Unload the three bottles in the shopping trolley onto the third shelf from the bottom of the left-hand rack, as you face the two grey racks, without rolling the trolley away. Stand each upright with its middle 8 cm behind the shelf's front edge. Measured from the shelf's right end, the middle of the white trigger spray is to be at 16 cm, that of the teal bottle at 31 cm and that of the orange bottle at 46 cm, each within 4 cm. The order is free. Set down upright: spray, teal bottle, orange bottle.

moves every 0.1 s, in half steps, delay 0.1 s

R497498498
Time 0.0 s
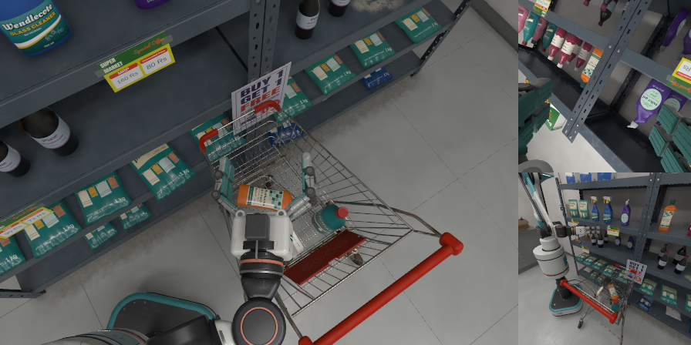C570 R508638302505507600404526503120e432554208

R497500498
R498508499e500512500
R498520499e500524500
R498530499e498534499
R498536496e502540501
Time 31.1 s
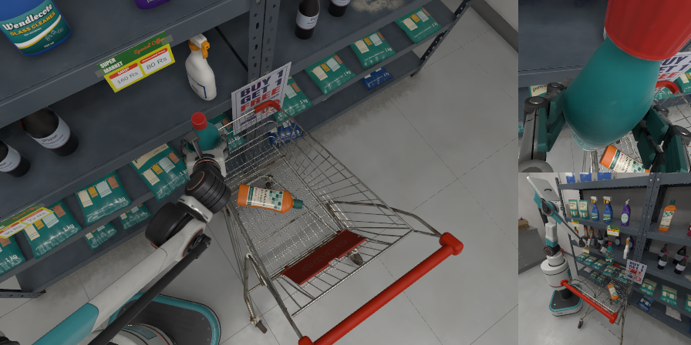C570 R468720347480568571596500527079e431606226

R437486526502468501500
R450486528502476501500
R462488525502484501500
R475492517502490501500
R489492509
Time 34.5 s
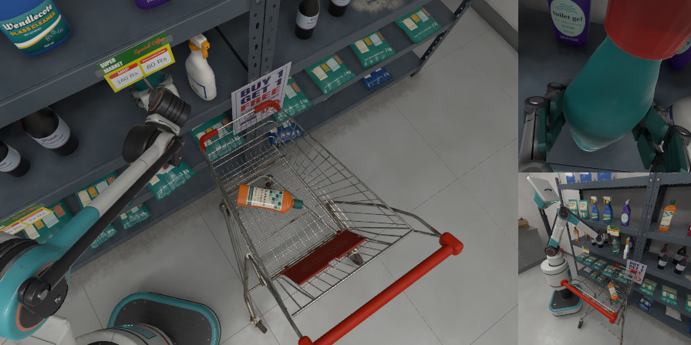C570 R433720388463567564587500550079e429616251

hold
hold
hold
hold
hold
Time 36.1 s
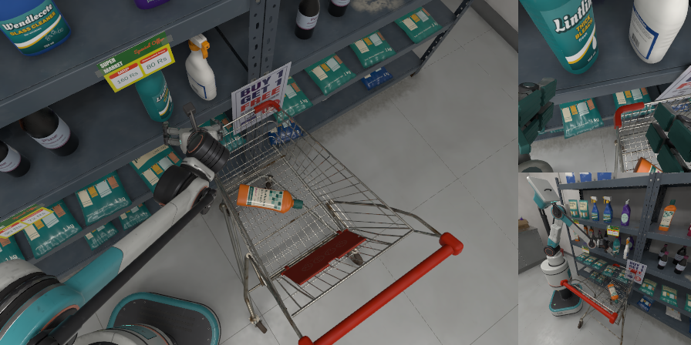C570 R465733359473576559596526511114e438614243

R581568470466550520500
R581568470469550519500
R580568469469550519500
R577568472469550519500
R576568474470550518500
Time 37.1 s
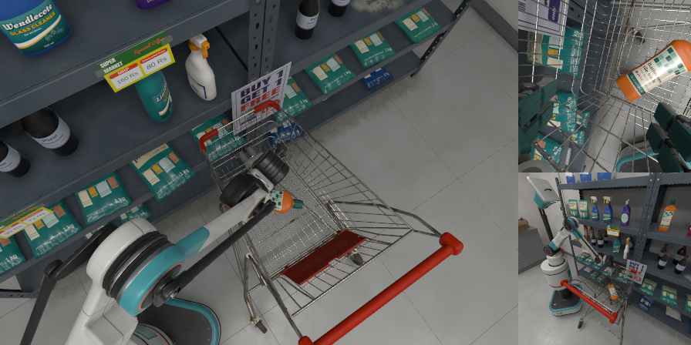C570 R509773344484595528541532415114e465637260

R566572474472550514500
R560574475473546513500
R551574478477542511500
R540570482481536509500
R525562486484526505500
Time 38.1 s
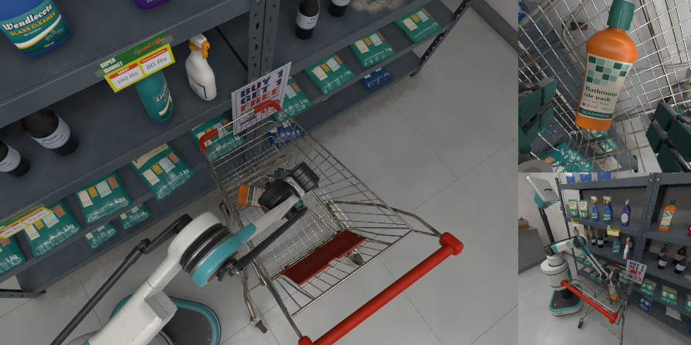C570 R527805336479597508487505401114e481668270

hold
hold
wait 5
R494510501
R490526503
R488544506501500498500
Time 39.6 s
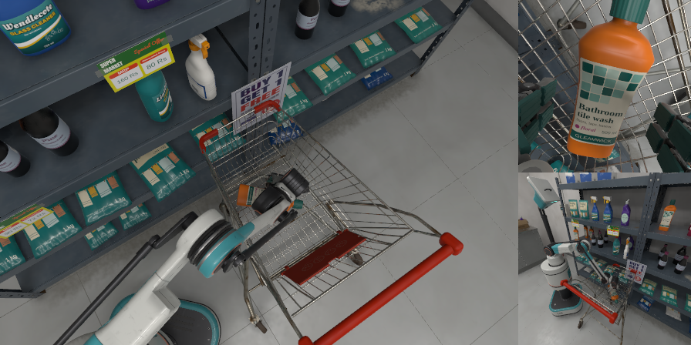C570 R523825339479597509487506401114e483683275

R490528503
R494518501
R497508500
R498500499
hold
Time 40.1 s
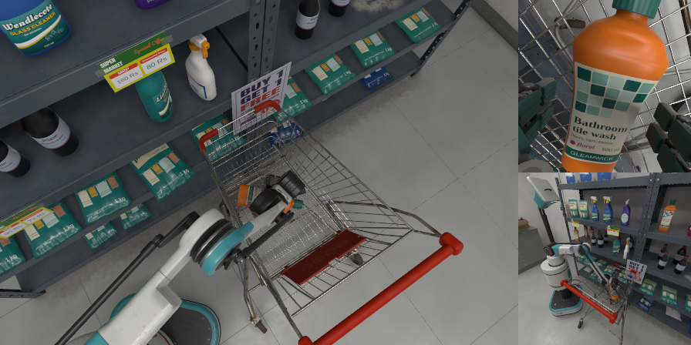C570 R522830339479597509487506401114e483687276

hold
R498496499501500498460
R498496499501500498460
R498496499500500500460
R500498500500500500460
R498498499500500500490
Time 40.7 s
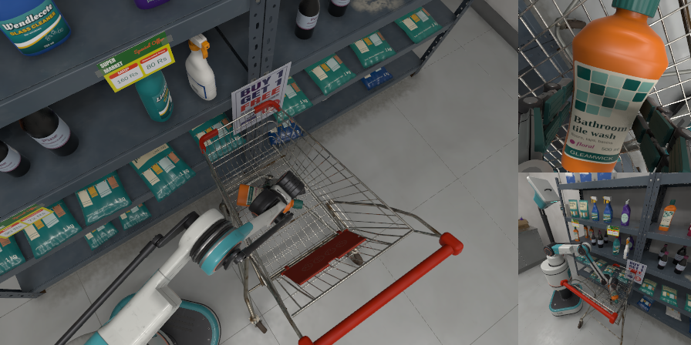C570 R522830339479597509487506401078e483687276

R498498499500500500490
R500494500500500500490
R502478501
R505456504
R510428507504498498500
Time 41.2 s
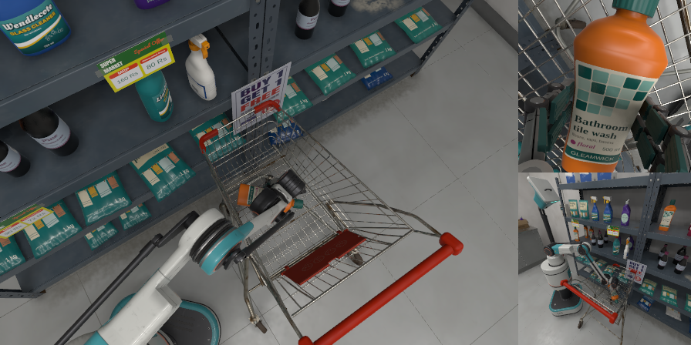C570 R522826340479597509487506401078e482684275

R512404511508496496500
R507386517516488492500
R501380523524480488500
R494382523531474485500
R486384522536468481500
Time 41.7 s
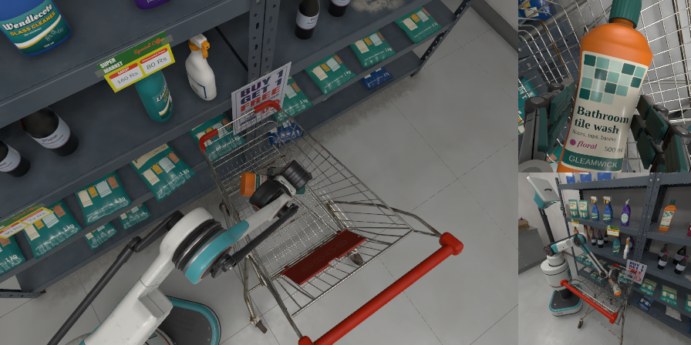C570 R524797345486596524503525403078e477659268

R482392521537468480500
R478398521537468480500
R474402518537468480500
R471404516535468479500
R468406514535468479500
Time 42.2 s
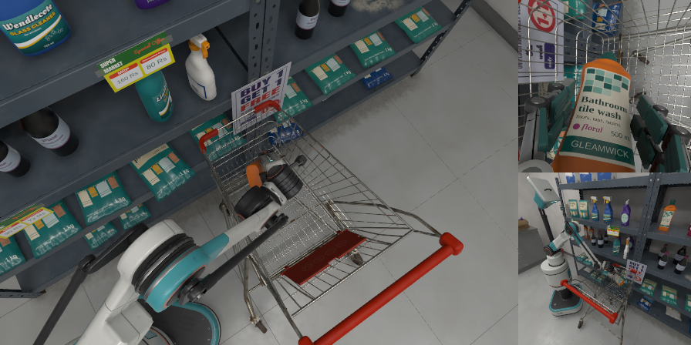C570 R518769351492585553539551424078e467637258

R465408511535468479500
R461410509535468479500
R456414505535468479500
R449418502535468479500
R442422498534468477500
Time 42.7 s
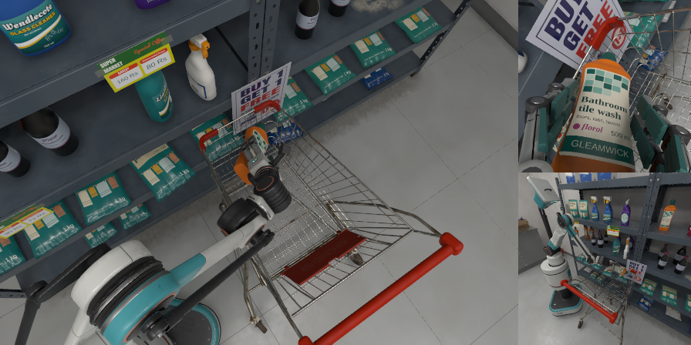C570 R508748353488567573568559457077e461627250

R435428490534468477500
R427434484534466477500
R419442478534464477500
R410450474532464479500
R402456468531464481500
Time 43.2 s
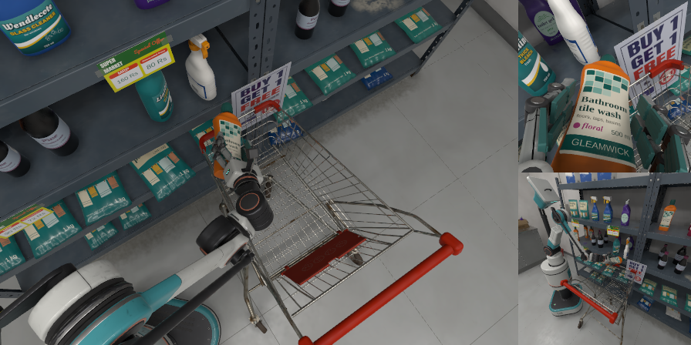C570 R485730349472543586588547505078e453618241

R395464464531464481500
R389470462532462479500
R385474464531462478500
R386478467529464481500
R386480469527466483500
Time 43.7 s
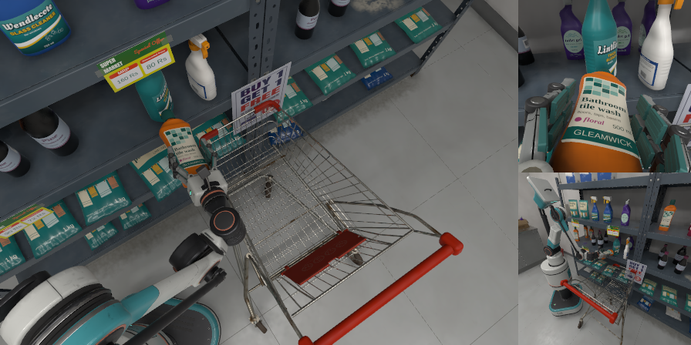C570 R455722339450526582586521546078e448616240

R395484481525470486500
R407486492521474488500
R423490504514480491500
R440494511511486495500
R457496511507492497500
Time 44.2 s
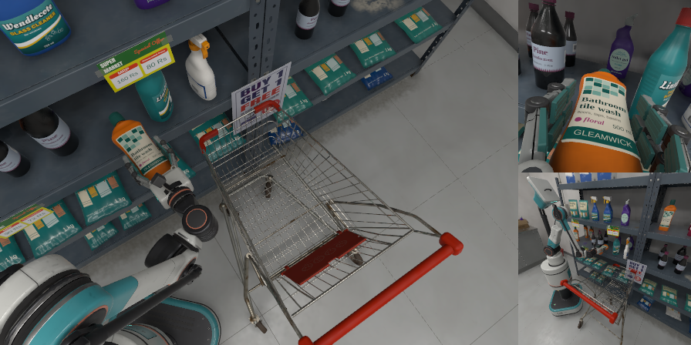C570 R433719337436519574576502565077e443615243

R473496507504496498500
R484494501503498500500
hold
hold
hold
hold
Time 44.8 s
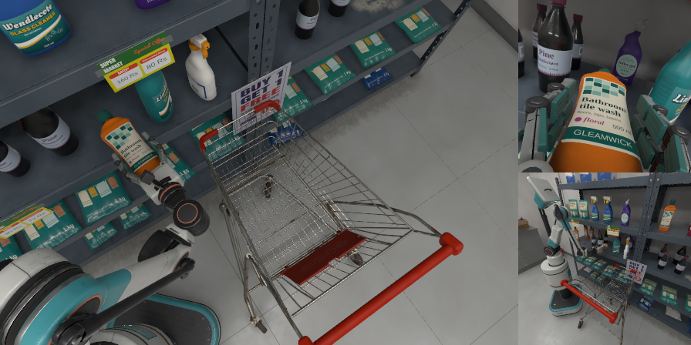C570 R428719339434518573574500567077e441616245

hold
R502496497
hold
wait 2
R512500497
R527504493
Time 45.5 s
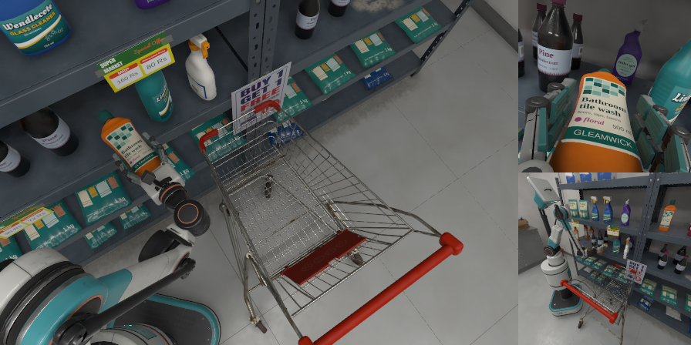C570 R429720339434519573574500567077e442616246

R541506491500498500500
R551508490498500499500
R565510488498500499500
R577514486498500499500
R587520489497502498500
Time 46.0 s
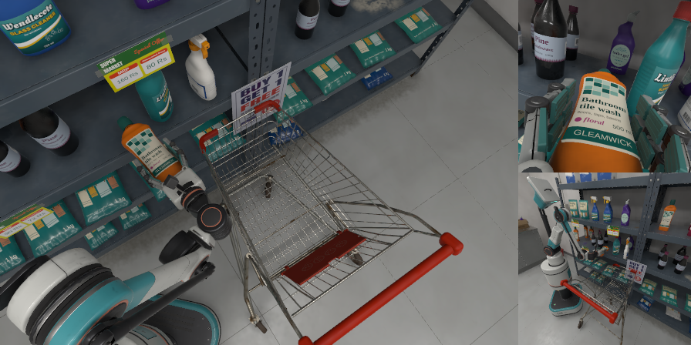C570 R445724336434521572574500568077e451619246

R595522492495504496500
R600524496495506496500
R600528498496506495500
R598532505495506494500
R595538509493508493500
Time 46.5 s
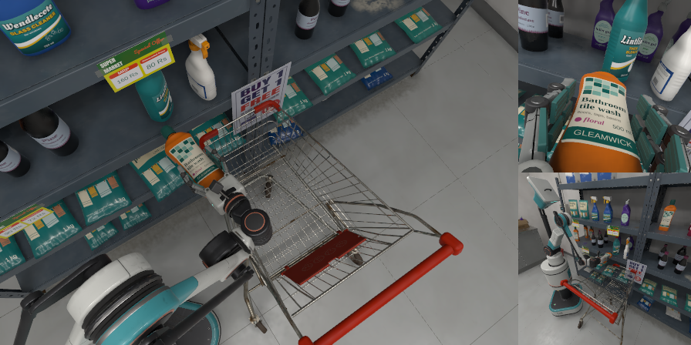C570 R470731336438527573576500565077e462625245

R591542511493508493500
R588548512493508493500
R586552511490508490500
R583556508488506489500
R578562505488504489500
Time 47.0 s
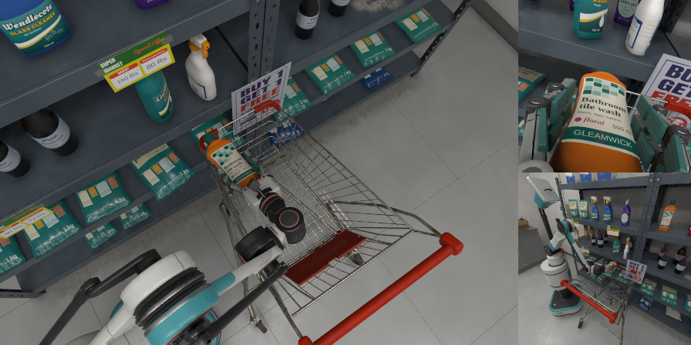C570 R498748339446541574580499559077e476637248

R574568504487502488500
R569572501484500488500
R564574497484500488500
R561576495485500489500
R556576494487500491500
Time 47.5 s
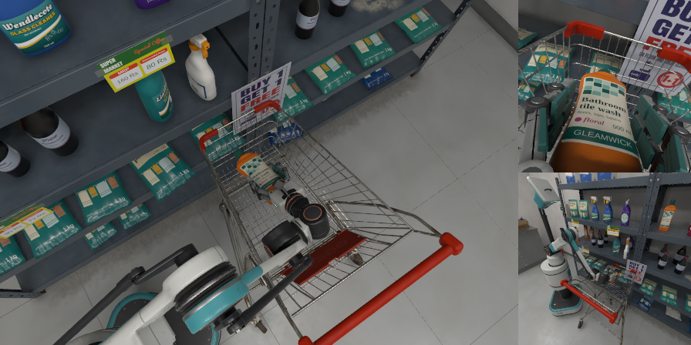C570 R516768340451555567580499560077e484649252

R548574495487500491500
R541566495489500492500
R532558496492500494500
R524552495495500494500
R516544495496500495500
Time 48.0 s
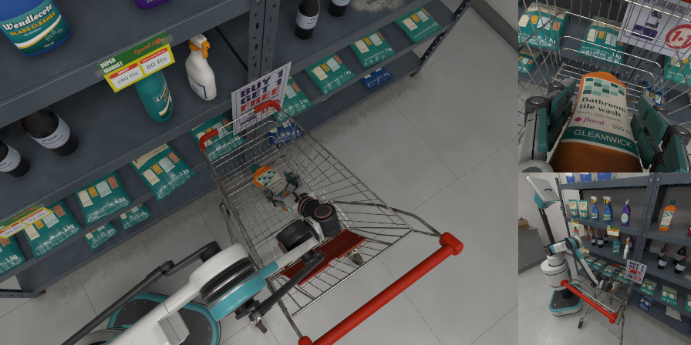C570 R529790339455566560580500560077e493667256

R512534497497500498500
R507524497
R504514498
R501504498
R500498497
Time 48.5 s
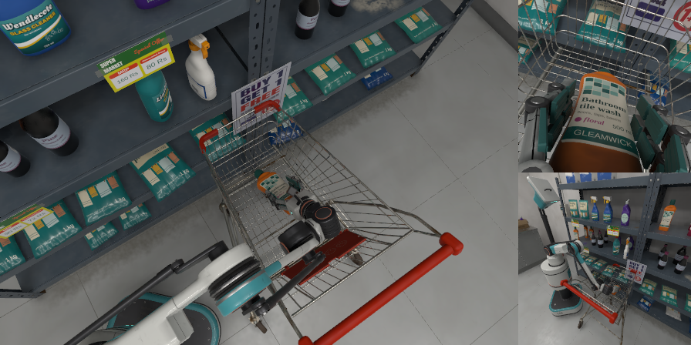C570 R531797339456568559580500560077e495673257

hold
hold
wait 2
R497492500500500500500
hold
hold
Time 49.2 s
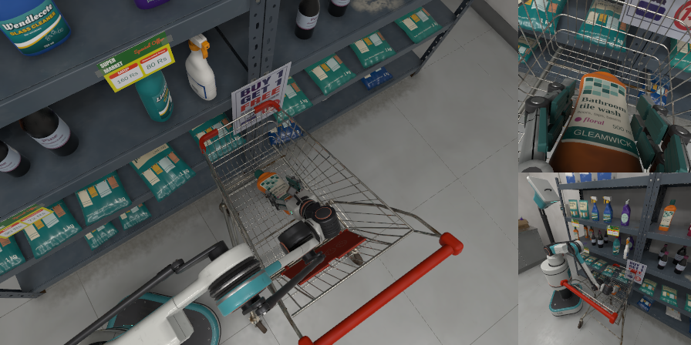C570 R531797339456568558580500560077e495673257

hold
R500500497
R501508496501500498500
R502516494500500497500
R502522494497500498500
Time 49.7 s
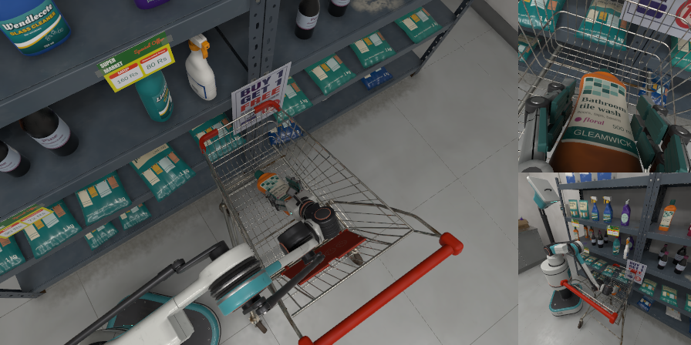C570 R531800338457569558580499560077e495675257

R504528491492500494500
R507530487485500487500
R508530486480500483500
R508532486476500482500
R507534487476500482500
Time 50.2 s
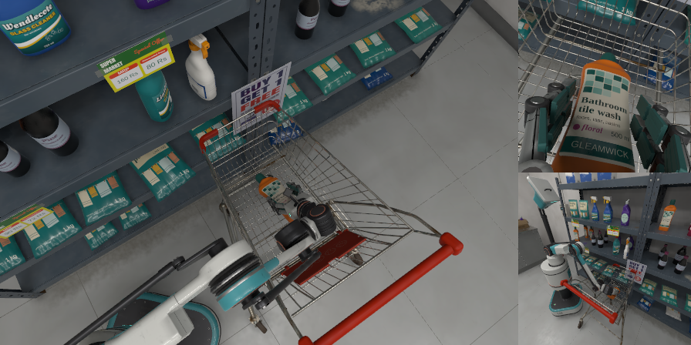C570 R533809336464579549580499561078e495677259

R505534489476500482500
R504534491475500480500
R505534494477500481500
R504532495477502484500
R501530496479500485500
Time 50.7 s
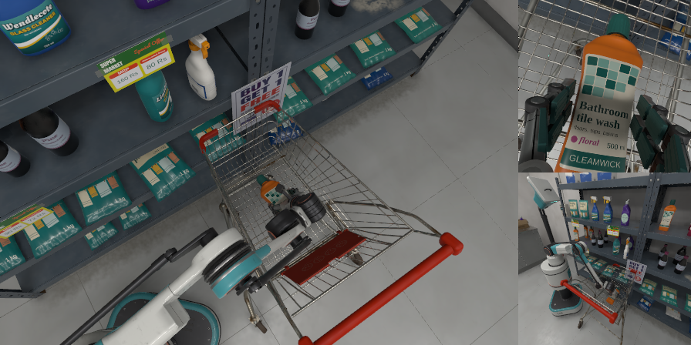C570 R535821333480594528580499560078e490680266

R500524497482500484500
R498516499485500487500
R498510499487500491500
R498508499489500492500
R498504499492500494500
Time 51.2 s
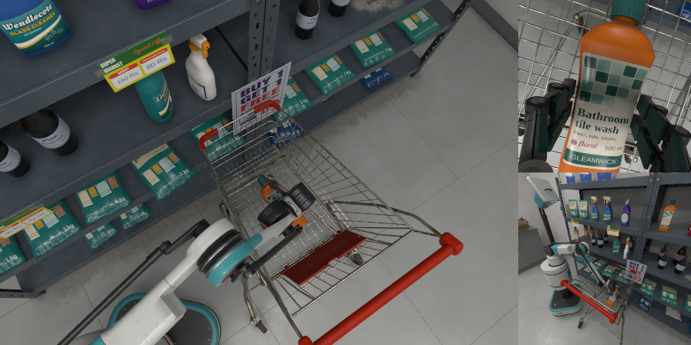C570 R535828333490598514580499561077e487683271

R497502500494500495500
hold
hold
hold
R500496500498500499525
hold
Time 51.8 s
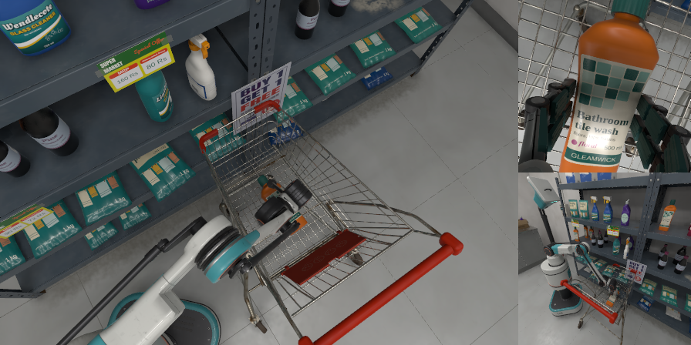C570 R535829333492599512580499561077e486684272

hold
hold
R498498499
hold
R498498499500500497500
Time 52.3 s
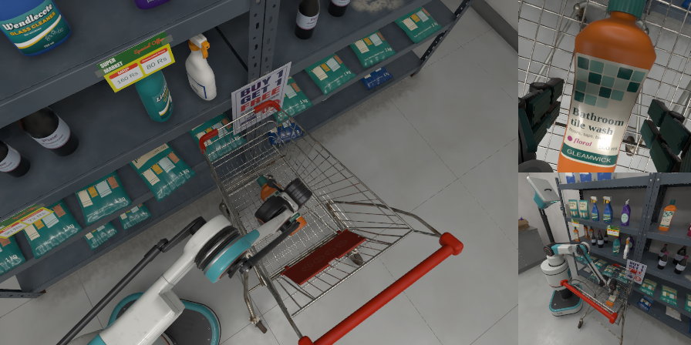C570 R535829333492599511580499561102e486684272

R497498500496500495500
R495500504490500493500
R494504505485500489500
R494504508487500488500
R495502506488500489500
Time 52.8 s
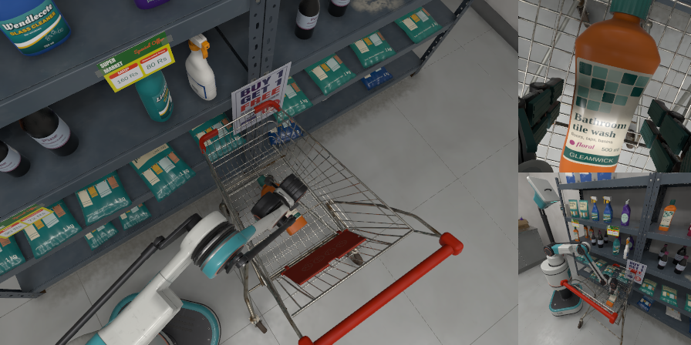C570 R535830334498600504579499561102e483685275

R495500504490500490500
R496500502492500494500
R496498502495500496500
hold
hold
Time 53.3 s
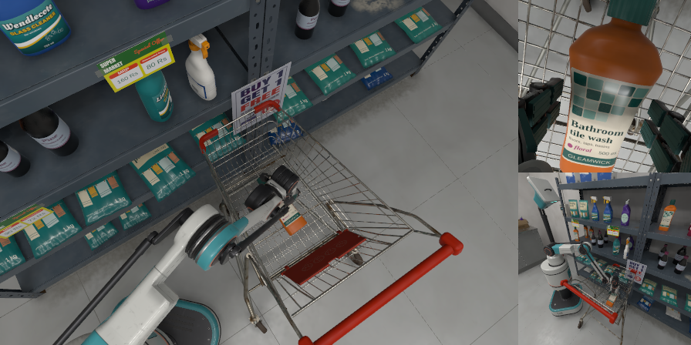C570 R534831335505600496579498561102e480687278

hold
hold
R500498500500500500460
R500498500500500500460
R498496499500500500460
hold
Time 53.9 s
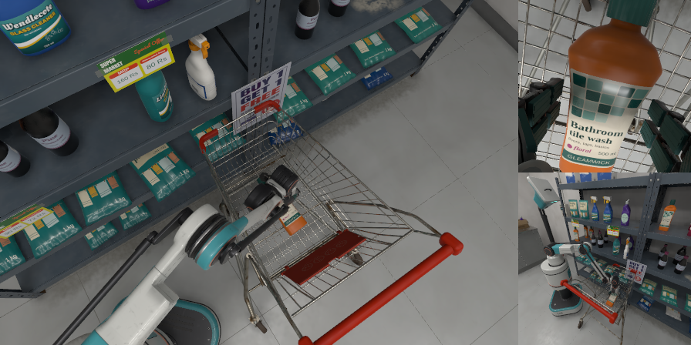C570 R534831336505600496579498561102e480687278

R498496499500500500460
R500498500501500498490
R500486500501500498490
R500468500500500500490
R498442499
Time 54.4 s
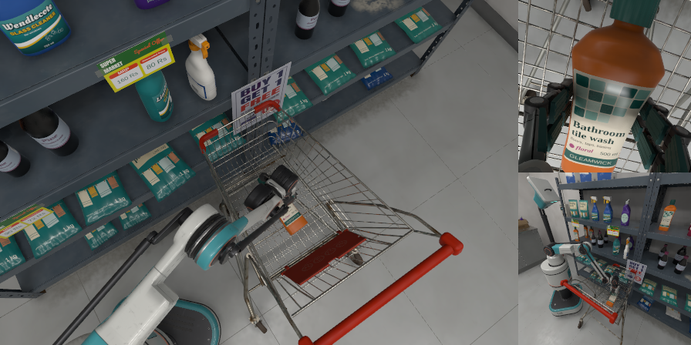C570 R534830336505600496579498561079e480685278

R493412500502500501500
R485394504506498505500
R477384508511496508500
R465382511517494510500
R453382513523492512500
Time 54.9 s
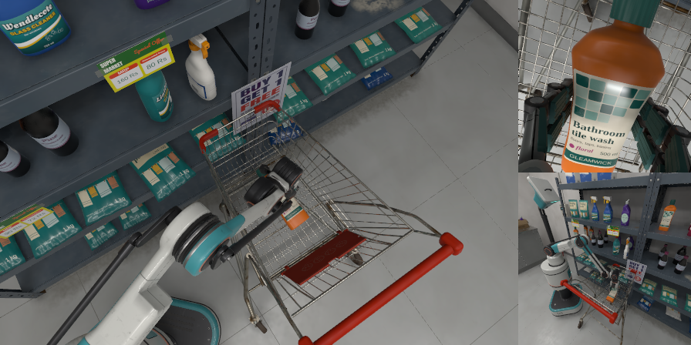C570 R530804337500600503578498562079e475660271

R447384516528492513500
R442388515529492514500
R438390514529490514500
R437390516532490514500
R435390515534492515500
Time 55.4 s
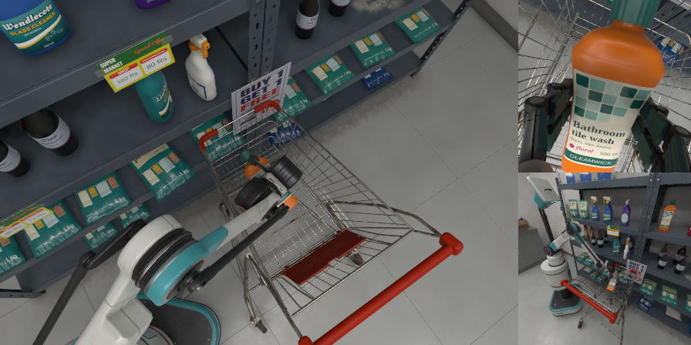C570 R514774341486595529573490568079e465636258

R433392513533492516500
R432394512533490516500
R429394510534490515500
R424396506534492517500
R417400502534494522500
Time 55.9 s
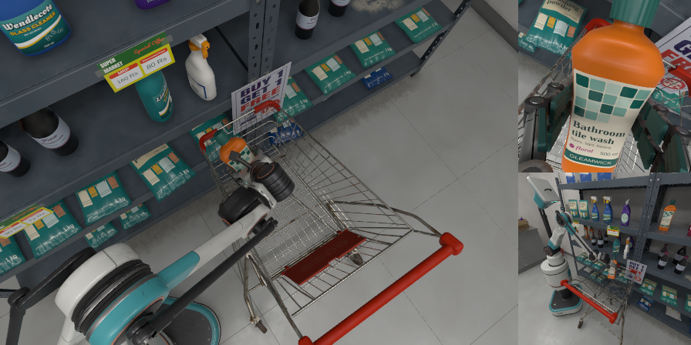C570 R497748344471580552570480569079e457623247

R412410495531494525500
R402422488529494528500
R393438481525496533500
R386452474521496535500
R384464473517494537500
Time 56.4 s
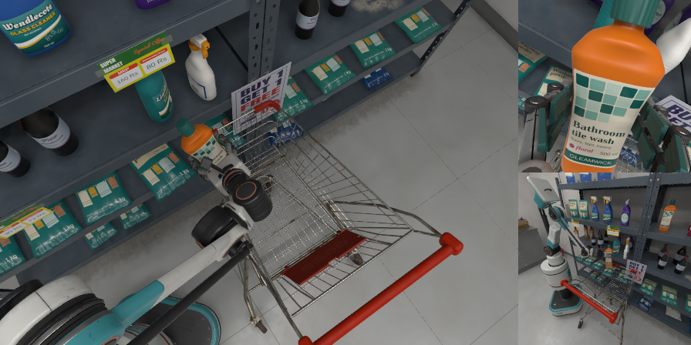C570 R468724341450550570573481566079e446613236

R384474473515494538500
R391480480513496534500
R403484491510496527500
R418488500506496522500
R433492508505496516500
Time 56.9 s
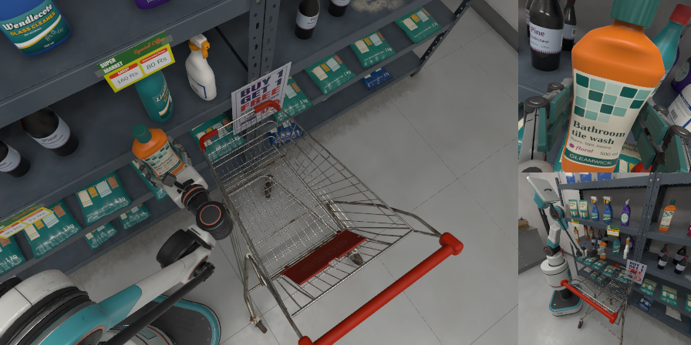C570 R439719337436524573574496567079e443614241

R449494510505496511500
R465494511503498507500
R480496508
R492496501500500503500
hold
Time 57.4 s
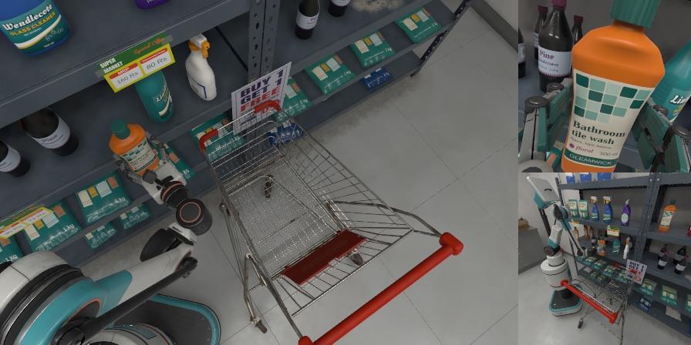C570 R429718339434518572574499568079e441615245

R501496498502500501500
hold
R495496504
R485496514
R473496527
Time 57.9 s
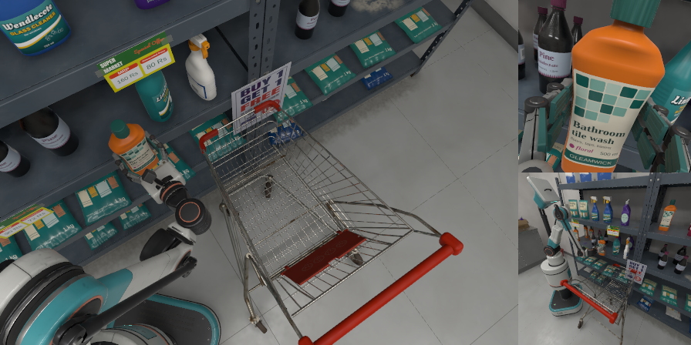C570 R428718340433518573574500568079e441616246

R463498540502500501500
R456498547
R454500550
R453500548
R457500545
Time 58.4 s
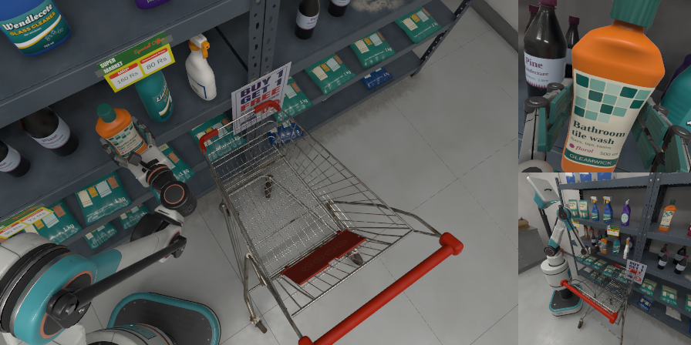C570 R416719353433517573574500568079e435618253

R461500541
R467500535
R470500530
R474500526
R479502522
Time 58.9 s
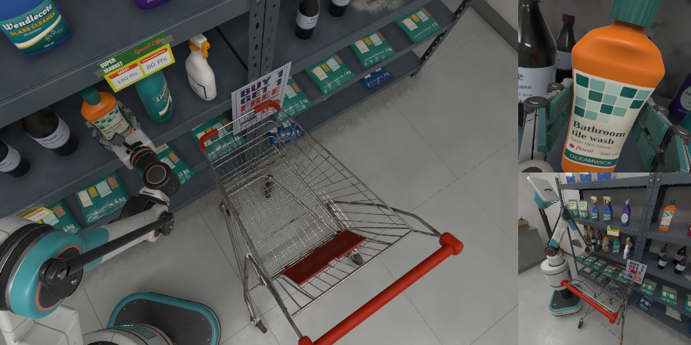C570 R406721364433517573574500568079e430621258

R485508514
R493510507
R498508503
R499504502
hold
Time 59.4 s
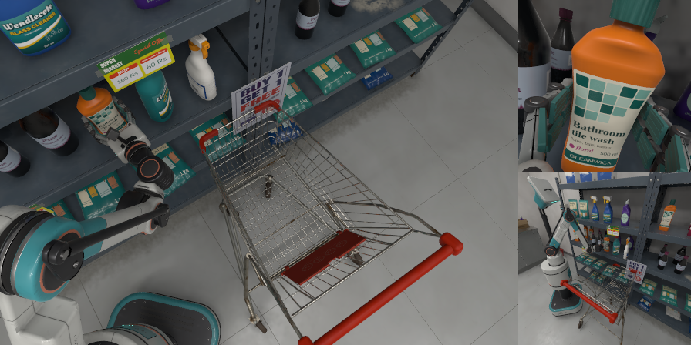C570 R403723367433517573574500568079e430623262

hold
R500502500500500500534
hold
hold
hold
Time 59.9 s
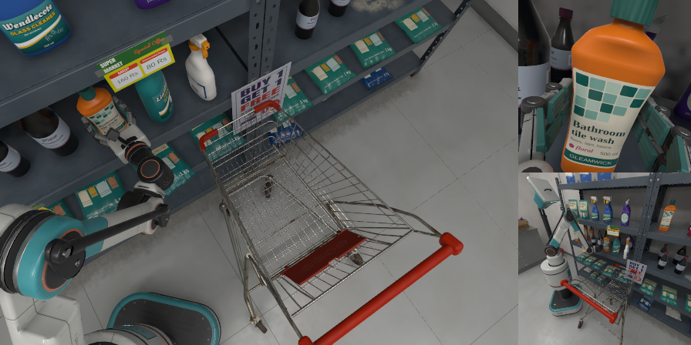C570 R402724368433517573574500568099e430624263

hold
hold
R507496490
R518494479
R533490462
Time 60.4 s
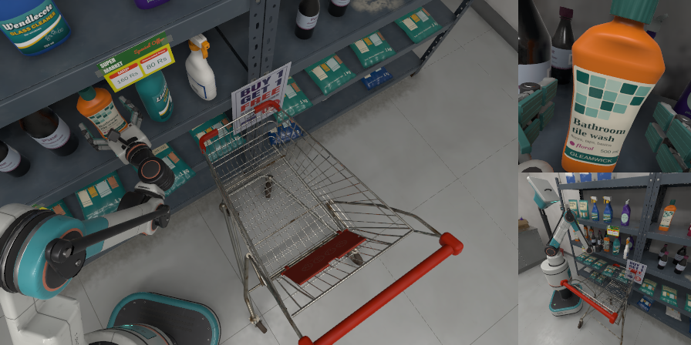C570 R404724366433517573574500568113e431623262

R548488448
R555486434
R558484424
R553482420
R548482426
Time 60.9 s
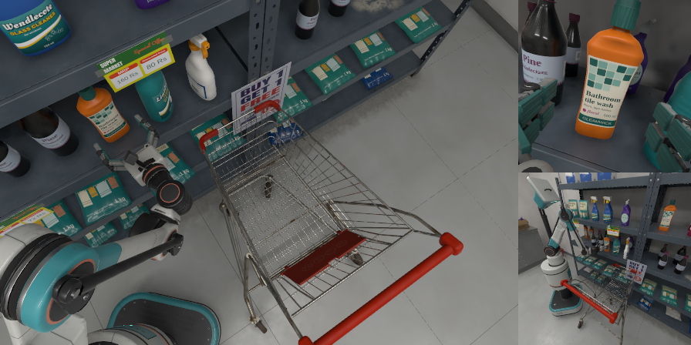C570 R419720347434517573574500567113e438618251

R540486438
R532488449
R525490462
R517492473
R510494483
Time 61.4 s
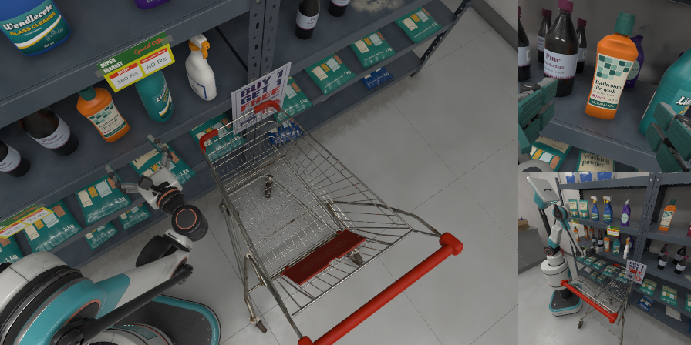C570 R427718335433517573574500567113e441615244

hold
hold
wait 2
R501498498
R502500497
hold
